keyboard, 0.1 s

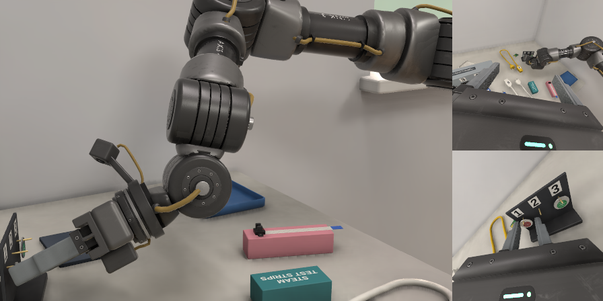R -217 309 634, -88 40 -26, -10 37 92, 30. L 242 4 542, -92 34 17, 19 1 98, 110. Base. Camera 364, 0 26 97, 100 0 0

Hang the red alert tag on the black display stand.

R> d2 r2
